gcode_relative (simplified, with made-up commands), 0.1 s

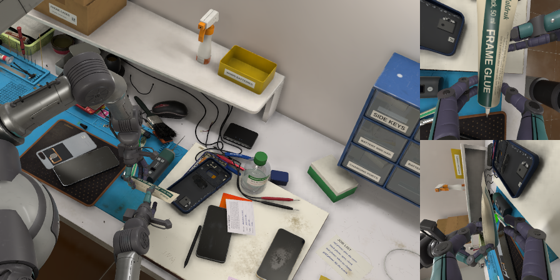R 363 128 110, 50 82 -27, -6 -28 -96, 33, tips 0 -23 96, 8 22 97, -8 22 97. L 341 186 101, 8 -41 -91, -75 -63 21, 23, tips 0 17 95, 8 -18 96, -8 -17 97. Camera 66 -696 1295, 31 60 -74, 94 -31 13

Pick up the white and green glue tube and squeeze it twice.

T1 G91 G1 X2.2 Y3.5 Z-1.7 A0.0 B0.0 C0.0 S24.8
T1 M100 (thumb) 0.0 1.6 0.0
T1 M100 (index) 0.0 -1.5 0.0
T1 M100 (middle) 0.0 -1.5 0.0
T2 G91 G1 X0.0 Y0.0 Z0.0 A0.0 B0.0 C0.0 S8.6
